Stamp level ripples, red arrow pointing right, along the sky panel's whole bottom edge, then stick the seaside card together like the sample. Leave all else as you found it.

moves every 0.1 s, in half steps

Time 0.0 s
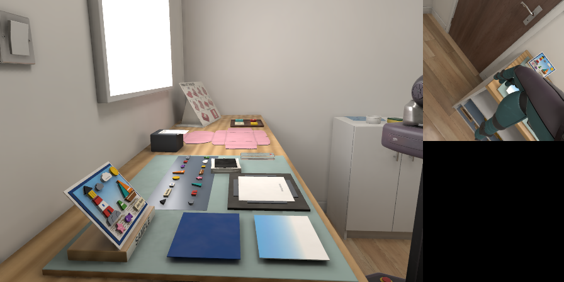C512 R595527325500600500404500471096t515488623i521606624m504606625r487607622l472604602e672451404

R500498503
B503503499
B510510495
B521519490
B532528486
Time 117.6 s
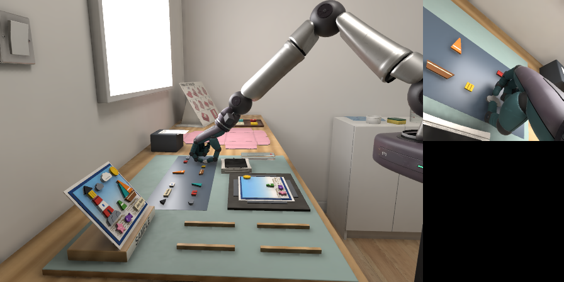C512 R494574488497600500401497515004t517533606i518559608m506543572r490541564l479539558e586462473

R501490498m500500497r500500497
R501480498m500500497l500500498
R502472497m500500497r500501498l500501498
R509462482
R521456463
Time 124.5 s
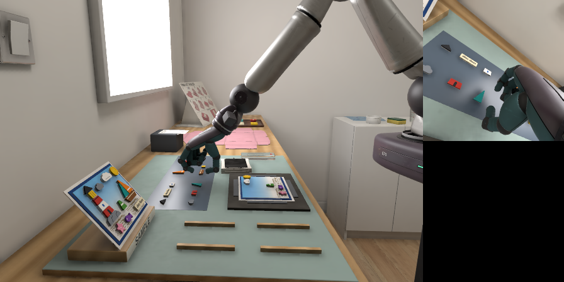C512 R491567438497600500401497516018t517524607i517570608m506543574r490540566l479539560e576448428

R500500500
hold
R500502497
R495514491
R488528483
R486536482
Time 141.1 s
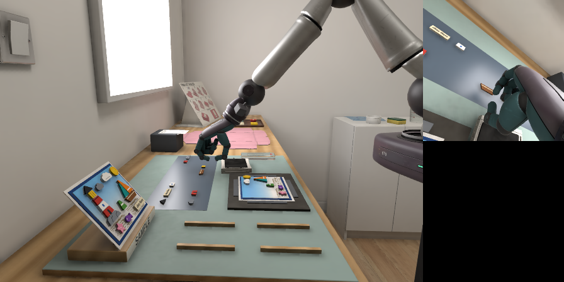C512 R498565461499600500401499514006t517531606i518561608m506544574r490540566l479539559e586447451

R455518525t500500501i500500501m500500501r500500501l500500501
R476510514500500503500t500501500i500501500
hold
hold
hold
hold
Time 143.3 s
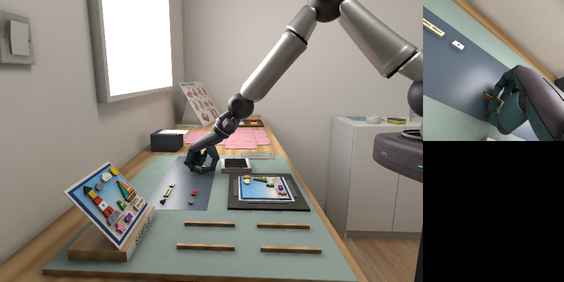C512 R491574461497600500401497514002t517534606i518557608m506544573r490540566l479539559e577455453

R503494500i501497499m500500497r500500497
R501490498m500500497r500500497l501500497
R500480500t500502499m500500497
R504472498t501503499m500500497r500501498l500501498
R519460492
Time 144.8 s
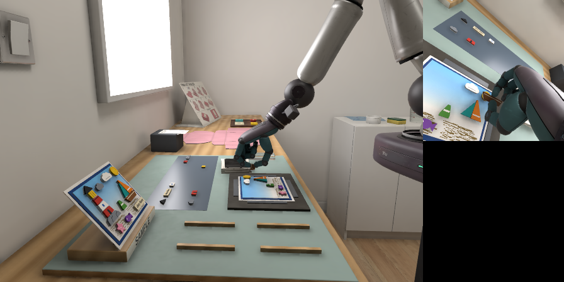C512 R529564440497600500401497514001t518534606i519557608m506544568r490541561l479540555e599435439

R569532465e498502503
R539526480
R520516491
hold
hold
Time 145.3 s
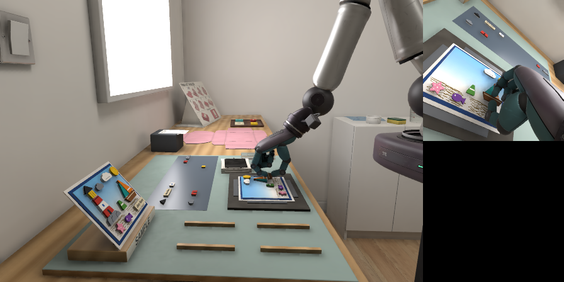C512 R538569435497600500401497514001t518534606i519557608m506544568r490541561l479540555e599436440

hold
hold
R503500502503500515500
R506502502505500529500
R507502501507500543500
R508502499505500545500
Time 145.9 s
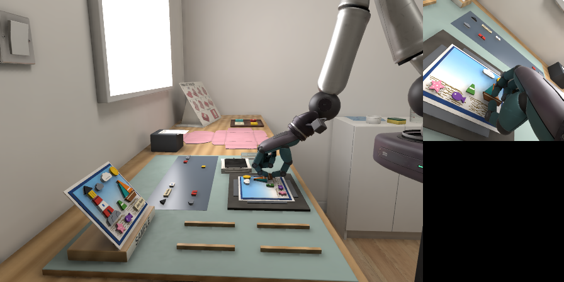C512 R538569436486599502402486514001t518534606i519557608m506544568r490541561l479540555e596438443

R506504499504500537500
R504508498
R501510498
R500508500i500498499r500501499
Rt500501500i500499500r500500499
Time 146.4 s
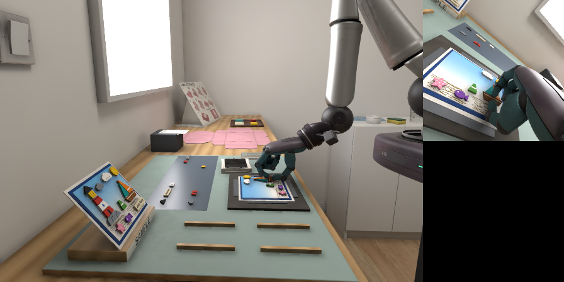C512 R538570435471595504405470513001t518534606i519557608m506544568r490541560l479540555e589444449

Rt500499500i500501500r500499500
Rt500497501i500503500r500500501
hold
Rt500499500i499503500m500500503r500500502l500500502
R502498501500500497500
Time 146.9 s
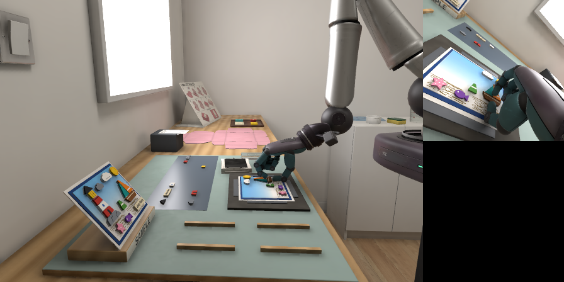C512 R537571436470595504405470513005t518532607i519560608m506544568r491541561l479540555e589444449

R499490502498500483500t500501499r500500502
R499482502495500468500i500501500m500500501l500499501
R504480501493500457500m500500502r500500502l500500501
R514486498493500451500l500500502
R521494499492500448500m500500503r499500502
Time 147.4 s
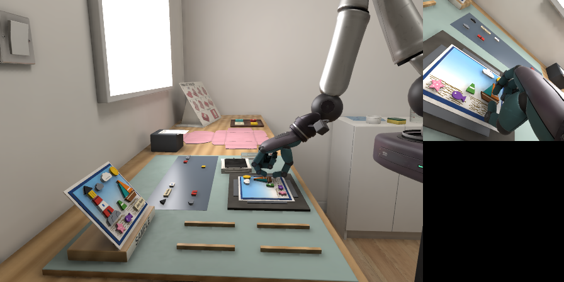C512 R538569436486599502402486514005t518533606i518561608m506543571r491540564l478540557e598437442

R524500499491500450500
R520510498493500464500r500500501l500500501
R515518497r500500501
R508518499
Rl501499501
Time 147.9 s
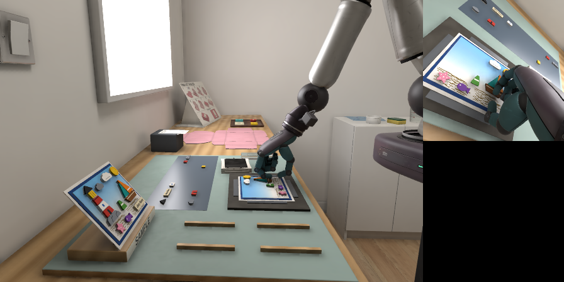C512 R542570435511599498402511514005t518533606i518561607m506543574r490540566l478540559e599435436

R506510499500500497500
hold
Ri499501502
hold
Ri499501503
R507496501
R503482505t500499500i499502503
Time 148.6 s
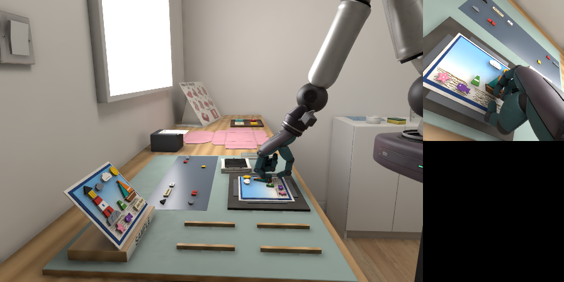C512 R542570435512599498402512514004t518533606i518561608m507543574r490540566l479539560e599435436

R485470526i499502503
R458462553500500503500
R433464582501500506500i500500499
R418472601502500507500
R410480610502500507500
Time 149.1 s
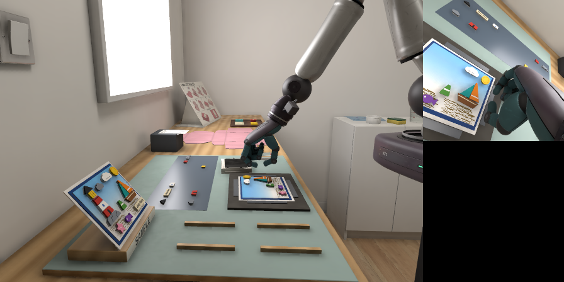C512 R532564447510599498402510514006t518532606i518562608m507543574r490540566l479539560e601435440

R406486612502500507500
R405490614501502508500
R405494614501502508500
R407496615501502508500
R407498615501500508500
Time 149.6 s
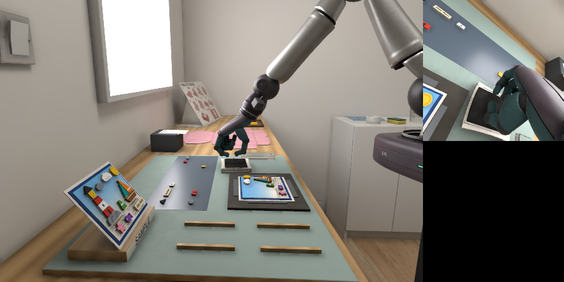C512 R515563467506600499401506515006t518532606i518562608m507543574r490540566l479539560e596442454

R407498615501500508500
R407500615501500508500
R407502615501502508500
R406504612501502508500
R406508612503502510500
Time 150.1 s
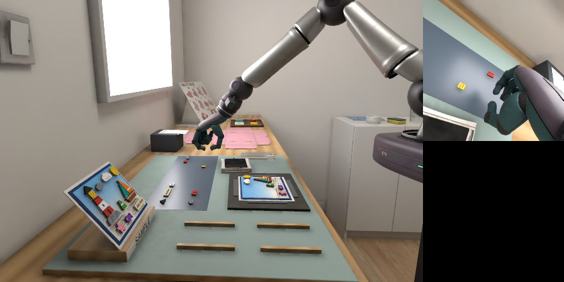C512 R497563489502600499401502515006t518532606i518562608m507543574r490540566l479539560e588455467

R410510607
R420514595502500507500
R436518577502500507500
R459514549
hold
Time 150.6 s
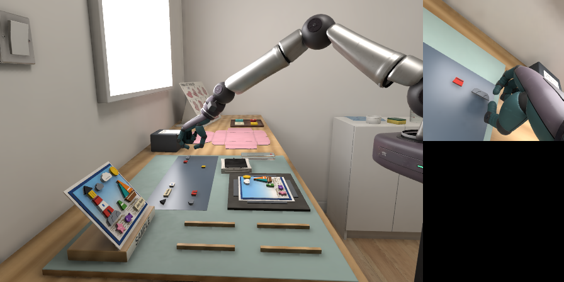C512 R481567508498600500401498515006t518532606i518562608m507543574r490540566l479539560e581470476

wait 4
R503498500
hold
hold
hold
R496512489
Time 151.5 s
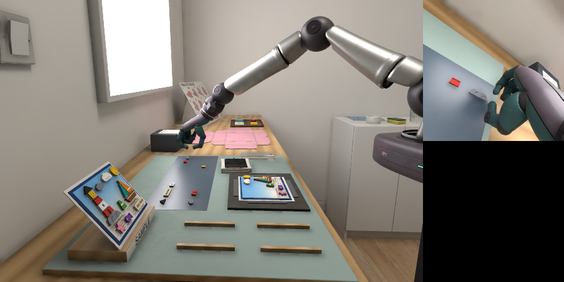C512 R481567508497600500401497516006t518532606i518562608m507543574r490540566l479539560e580472476

R488526483
R486534479
R491534485
R496524492
R500516497
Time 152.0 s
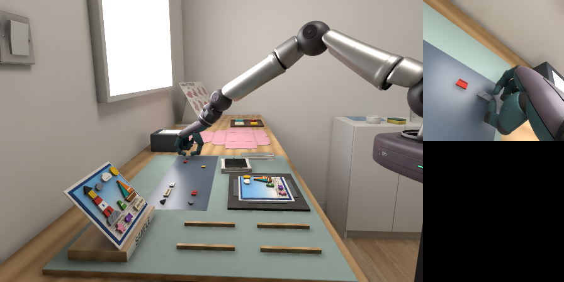C512 R478573506497600500401497516006t518532606i518562608m507543574r490540566l479539560e578475476

hold
hold
hold
Rt500505501i501495500
hold
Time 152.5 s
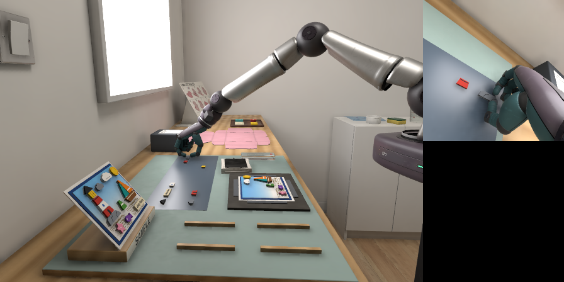C512 R478574506497600500401497516003t518534607i518560608m507543574r490540566l479539560e577476476

Rt500504500i501495500
Rt500497500i501494500
Rt500499498i500497498l500500499
Rt500500498m500500497r500500497l500500498
Rl500500497
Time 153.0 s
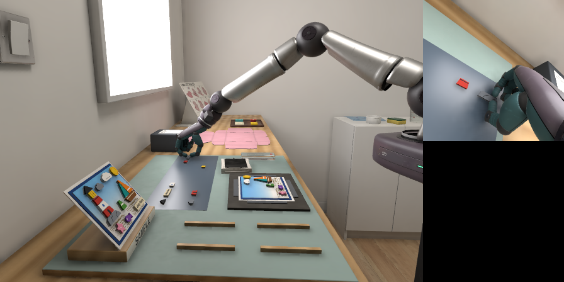C512 R478574506497600500401497516002t518533606i519557608m507543573r490540565l479539559e577476476

R503494500t500503499i500497499m500500497r500500497
R501488498m500500497r500500497l501500497
R501480498m500500497l501501498
R504472495r500501498
R515464481
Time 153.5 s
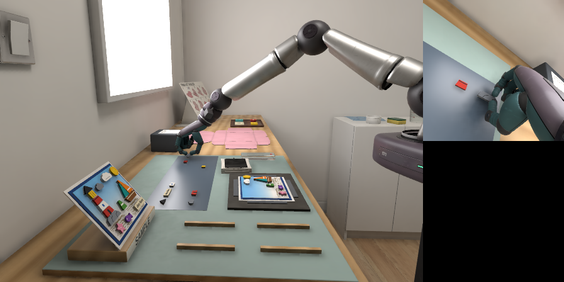C512 R478572506497600500401497516001t517534606i518557608m507544568r490540561l479540555e578474476

R527460463m500500499r500501499l500501499
R545462434
R560468407
R571474391
R579478381
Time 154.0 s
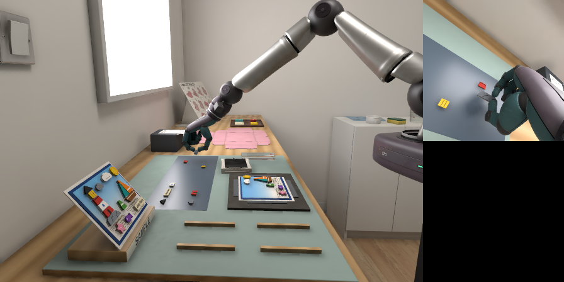C512 R488565491496600501401496516001t517534606i518557608m507544567r490541560l479541554e583462470

R581484378
R582488376
R582490376
R582492376
R583494379
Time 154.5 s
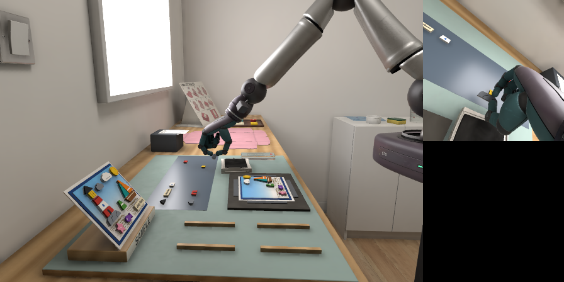C512 R503563467496600501401496515001t517534606i518557608m507544567r490541560l479541554e590447457

R583496379
R581498378
R581500378
R581502378
R583504379
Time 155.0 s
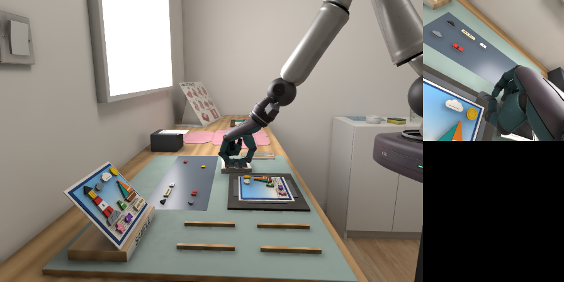C512 R516563446496600500401496515001t517534606i518557608m507544567r490541560l479541554e594438442

R583506379e520474416
R581510381e519478421
R576514387e514486427
R569518396e505492435
R557522418e494500452
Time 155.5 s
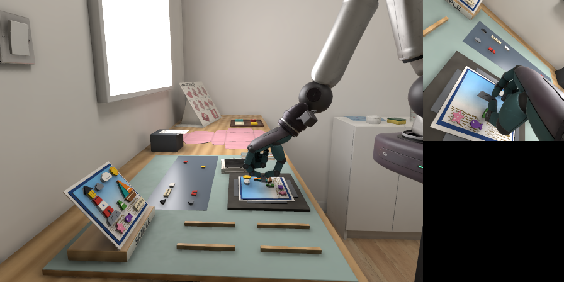C512 R532565421496600500401496515001t517534606i518557608m507544567r490541560l479541554e597434427

R543526442e484506469
R526520467e484506485
R514512483e488504493
Re496502499
hold
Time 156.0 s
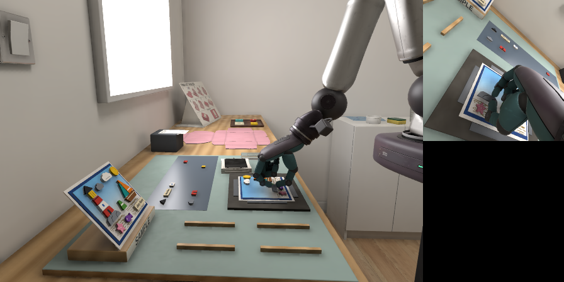C512 R536568415497600500401497515001t517534606i518557608m507544567r490541560l479541554e595435423

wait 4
R500500503
hold
R500500503
hold
hold
R500502503500496500500
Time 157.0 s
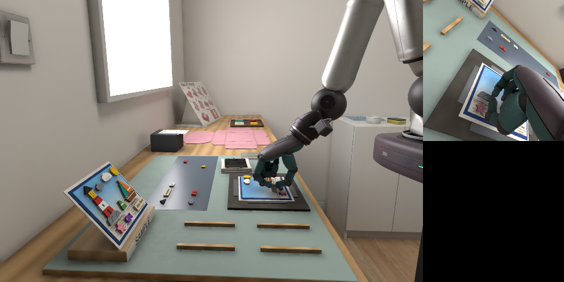C512 R536569416497600500401497515001t517534606i518557608m507544567r490541560l479541554e595435423

R499504504500492500500
R499510504500492500500
R499512504500494500500
R500512503
R500508503i500498499
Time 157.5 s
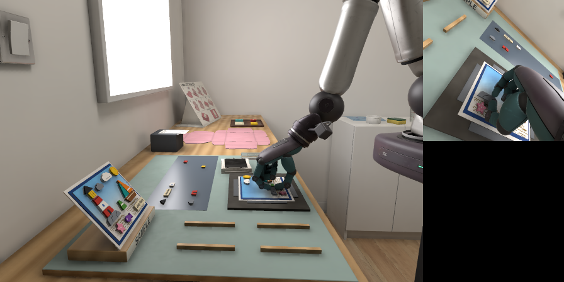C512 R536571416497600500401497511001t517534606i518557608m507544567r490541560l479541554e593437425

Rt500501500i500499500
Rt500499500i500501500
Rt500496501i500503500
Rt500497500
Rt500499500i499504500m500500503r500500502l500500502
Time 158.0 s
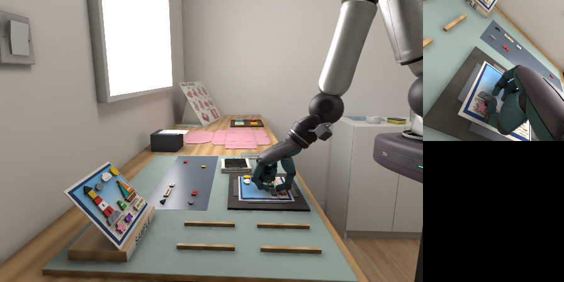C512 R536571416497600500401497511006t517531607i518559609m507544567r490541560l479541554e592437426

R502498501500500497500t500502499m500500505l500498503
R502490501499500492500t500502500m500500505r500500503l500499504
R503482500498500483500i500500499m500500502l500499503
R518482494497500478500m500500502r500500502
R532488485497500475500r500500502
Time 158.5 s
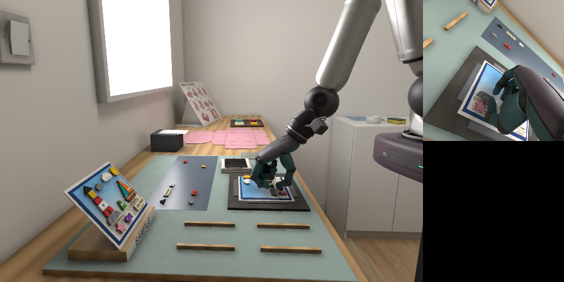C512 R537569416506600500401506511005t518533607i518561608m507543573r490541564l478539559e595435423

R534504483496500479500
R524516489r500499501l501500501
R512518497r500499501
hold
hold
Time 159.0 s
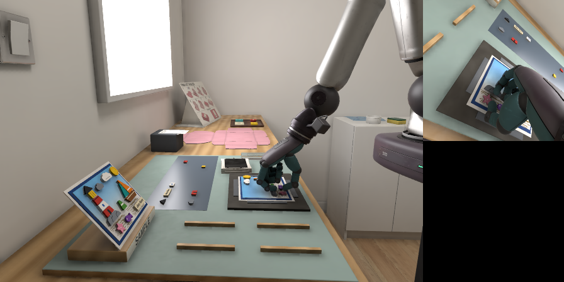C512 R540571414512599498401512511004t518533607i518560606m507543574r490540566l479539560e596435419

R506508499i500501503
hold
Ri499501503
R506506499
R506494499i499502504
R504482501t500493500i498509504
R496474502501510498500t500492501i498512503
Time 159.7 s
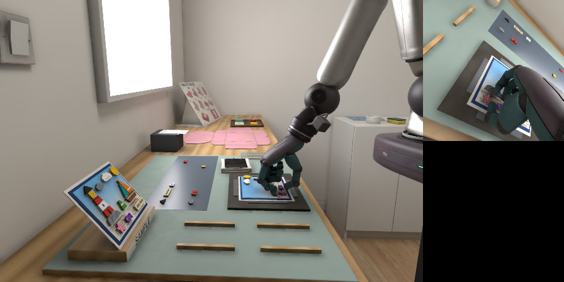C512 R541569414513599498401513511009t517530607i517565610m507543574r490540566l479539560e597434418

R483472505502520501500i499511501
R472470503500528503500t500497499i500502498
R465476503500534503500i501498498
R462480503500536503500t500500499
R456484504501540506500i500498499
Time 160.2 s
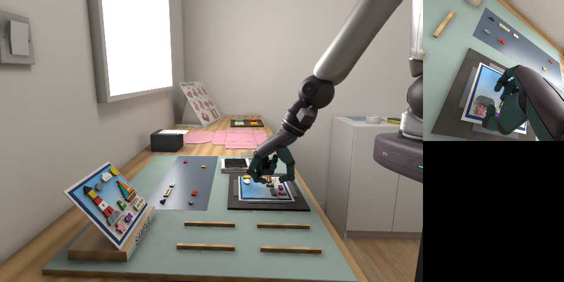C512 R535565414512599496406513530016t517525606i517569608m507543574r490540566l479539560e601436399

R451484504502544507500
R448486505504548508500
R445486505505550507500
R443488504505550507500
R445488505503550505500
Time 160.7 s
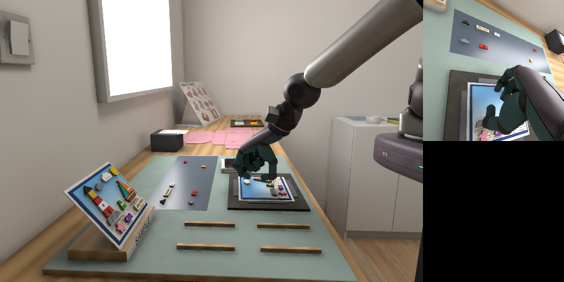C512 R526564415507600495418509556016t518525606i517568608m507543574r490540566l479539560e602452367

R446492503503552505500
R448494505503552505500
R448496505505552504500
R448498505505550504500e472624445
R448500505505550504500
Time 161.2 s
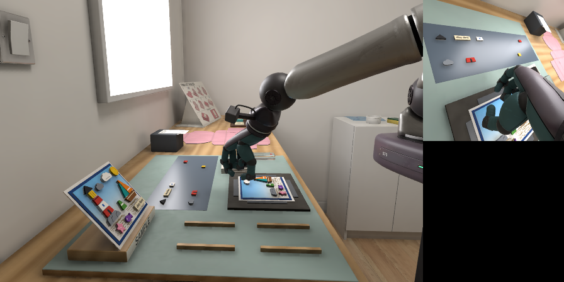C512 R514563416503600496444505583016t518525606i517568608m507543574r490540566l479539560e599477349

R448500505505552504500
R448502505505552504500
R447502506503552502500
R447504506504550501500
R447504506504550501500
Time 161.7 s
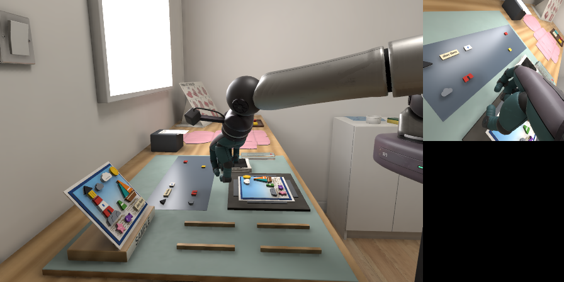C512 R505563416500600498472502596016t518525606i517568608m507543574r490540566l479539560e590495347

R448506505504550501500
R448508505504552501500e430560537
R448512505504550501500
R449518506504548501500
R461518505503538500500
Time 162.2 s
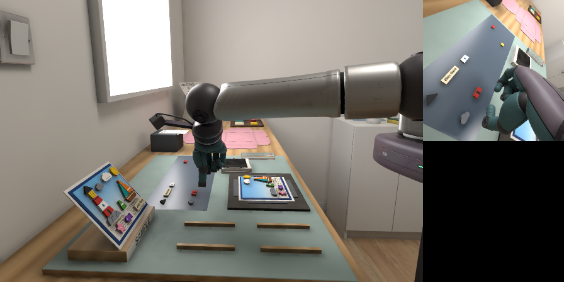C512 R493566417500600502508498600016t518525606i517568608m507543574r490540566l479539560e577506354

R476512504503524500500
hold
R498500503500504500500
hold
hold
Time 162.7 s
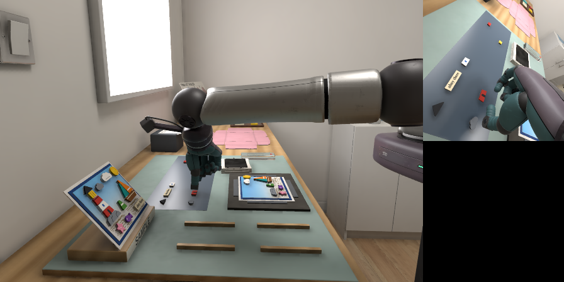C512 R491567417501600503516497599016t518525606i517568608m507543574r490540566l479539560e573508358

hold
hold
R496514512500502500500
R487528520500504500500
R485538522
R489534517
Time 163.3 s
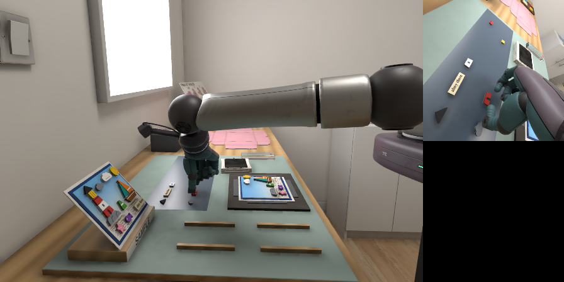C512 R489571419501600503517497598016t518525606i517568608m507543574r490540566l479539560e570510360

R497526508
R499518504
hold
hold
R502500501
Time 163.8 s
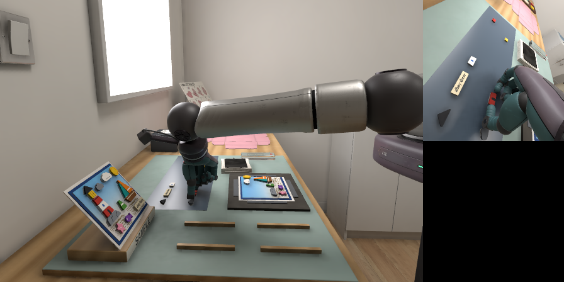C512 R489574420501600503517497598016t518525606i517568608m507543574r490540566l479539560e569512361

Rt500504500i501495500
hold
Rt500504500i501495500
Ri499500500
Rt500499499i500498499
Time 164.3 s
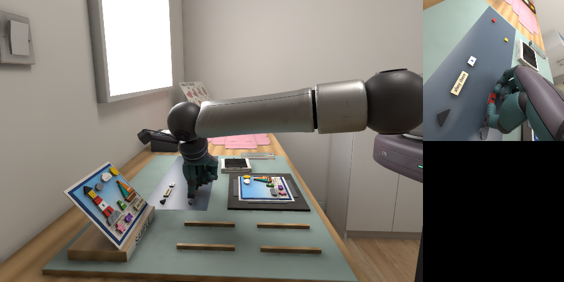C512 R489574420501600503517497598011t518529607i518565608m507543574r490540566l479539560e569512361

Rt500500499i501497498m500500498r500500498l500500498
Rm500500497r500500497
R502494504t500502499i500497499m500500497l500500497
R502490504m500500497r500500497
R502480504m500500497l500500498
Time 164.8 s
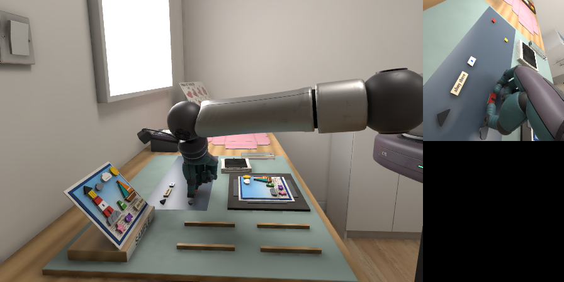C512 R489573420501600503517497598011t518528606i517565608m507543570r490540562l479539557e569511360

R504472501r500501498l500501498
R517462498e511484489
R535456497e528484474
R566456494
R596460489500498500500
